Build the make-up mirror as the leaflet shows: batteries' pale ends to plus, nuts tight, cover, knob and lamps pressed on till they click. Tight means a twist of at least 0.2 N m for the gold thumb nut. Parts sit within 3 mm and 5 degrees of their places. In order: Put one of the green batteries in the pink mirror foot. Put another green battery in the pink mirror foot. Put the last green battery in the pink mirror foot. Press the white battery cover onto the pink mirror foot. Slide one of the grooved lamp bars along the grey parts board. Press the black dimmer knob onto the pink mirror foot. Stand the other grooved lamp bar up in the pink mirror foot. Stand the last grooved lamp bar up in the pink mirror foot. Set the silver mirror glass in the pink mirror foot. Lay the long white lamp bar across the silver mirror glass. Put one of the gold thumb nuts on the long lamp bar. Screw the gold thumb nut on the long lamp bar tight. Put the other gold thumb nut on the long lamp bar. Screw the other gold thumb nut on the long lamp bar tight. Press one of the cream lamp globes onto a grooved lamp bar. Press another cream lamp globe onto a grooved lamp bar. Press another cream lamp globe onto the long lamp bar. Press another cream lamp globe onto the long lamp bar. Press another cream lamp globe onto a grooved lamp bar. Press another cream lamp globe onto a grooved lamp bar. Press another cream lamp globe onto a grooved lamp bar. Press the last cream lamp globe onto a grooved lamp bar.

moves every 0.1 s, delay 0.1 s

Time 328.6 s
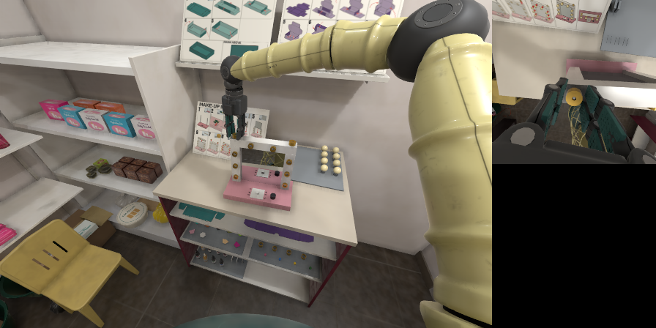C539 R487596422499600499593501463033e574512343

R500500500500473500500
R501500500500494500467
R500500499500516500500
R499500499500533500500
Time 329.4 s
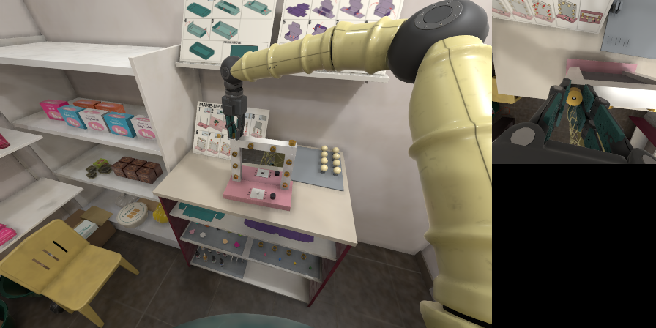C539 R487596422499600499586501449022e573511342

R499499500500541499500
R499499500500540500500
R499499500500526500500
hold
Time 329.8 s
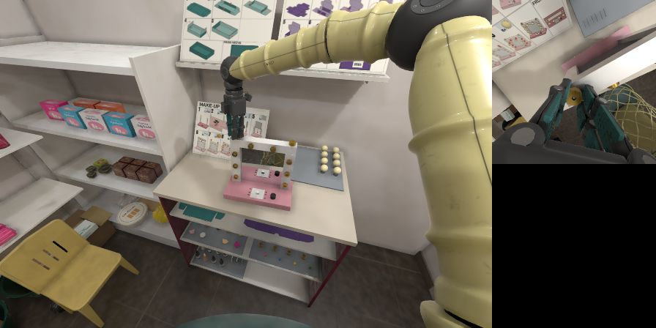C539 R487596422499600500543500410022e568505339

hold
hold
R499499500500502500514
hold
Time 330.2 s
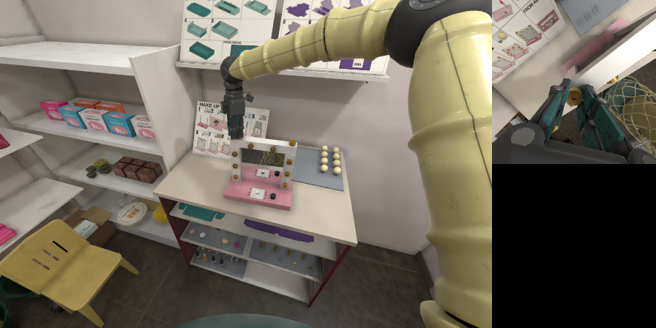C539 R487596422499600500536500407022e567504339

hold
hold
hold
hold
hold
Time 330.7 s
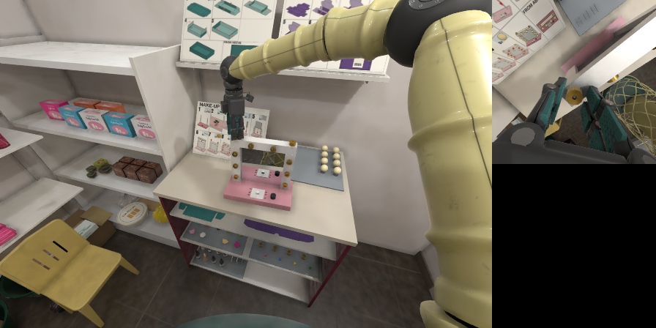C539 R487596422499600500535500406036e567504339

R498492494
R498485488e501486490
R505484482500498500500
R516489480500495501500
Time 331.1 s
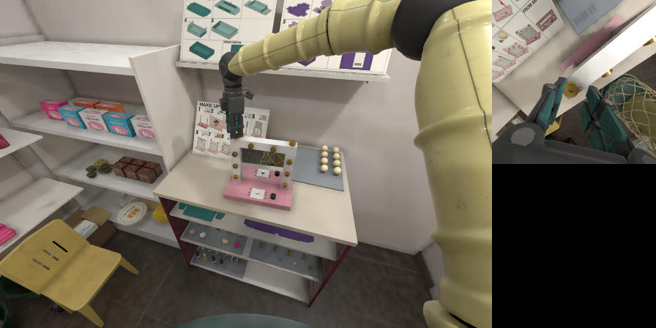C539 R487592418499600500535500406036e567501337

R532493493499492502500
R546495509498490502500
R551497516498489502500
R551500517499489502500
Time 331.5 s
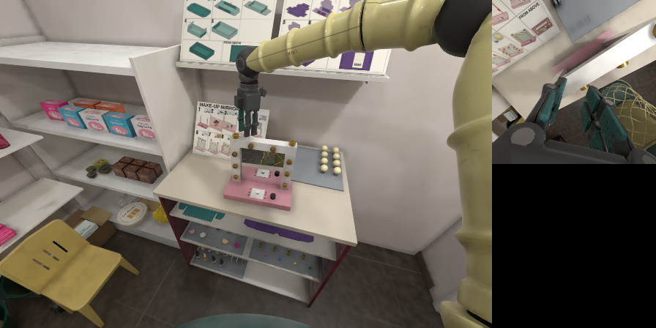C539 R499589417497600499544500410036e580499333

R550503516499490501500
R550506515499490501500
R549512516499490501500
R549517516500491501508
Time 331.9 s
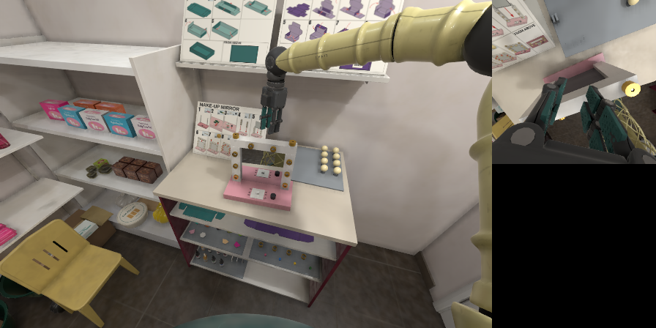C539 R524591425494600496560501420036e596506333

R546521514500492501500
R544525512499493501500
R542529511499493501500
R541532509499493501500
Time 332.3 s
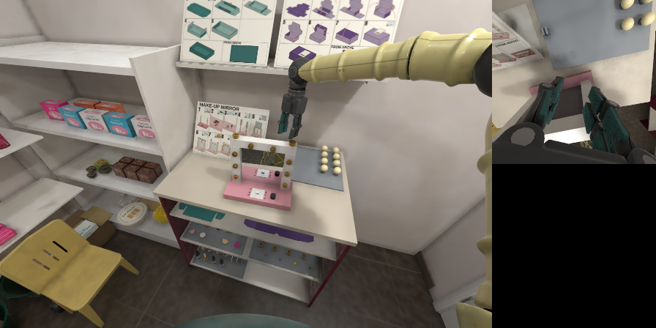C539 R544601431492600494569501428044e608515334

R541532507499494501500
R541532505498494501500
R542532505497492500500
R542531505497491500500
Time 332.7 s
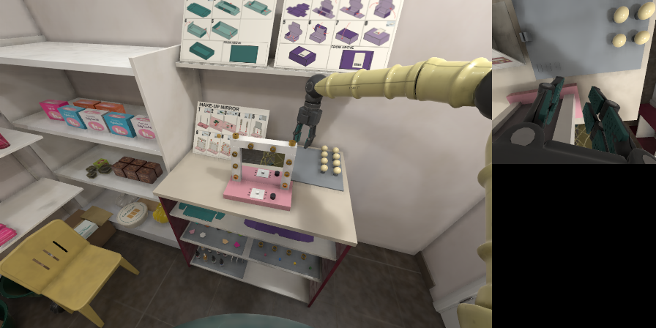C539 R560614434491599492575501434044e617526334

R543530505497491501500
R544529505496490502500
R544528506496489502500
R544528508496489502500
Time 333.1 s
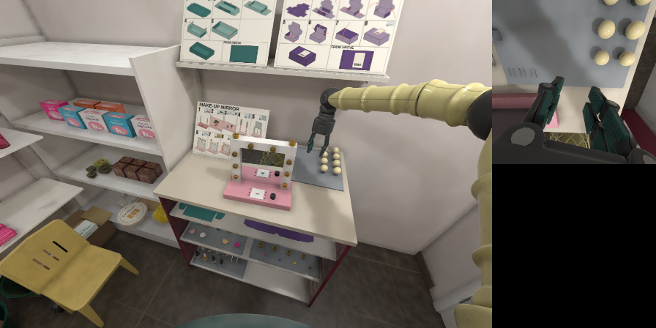C539 R582629437491598484585499448044e622538336

R543527508496489502500
R544527508496488502500
R543527509496488502500
R541526509496488502500
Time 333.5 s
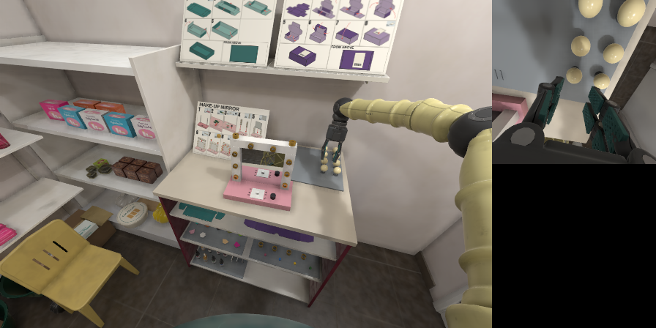C539 R602641440490597476593500464044e624551339

R532521507497490501500
R522514505498493500500
R511506502499497500500
hold
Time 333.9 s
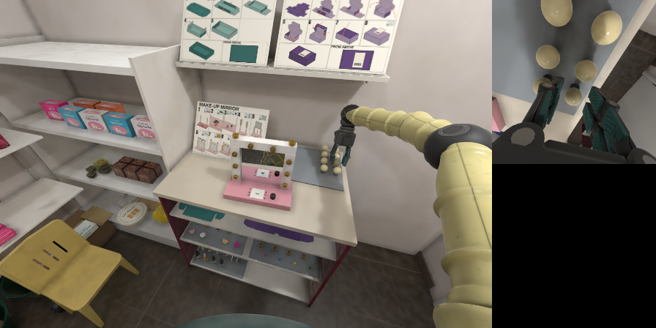C539 R615649443491595471597501476044e620563344

hold
hold
hold
hold
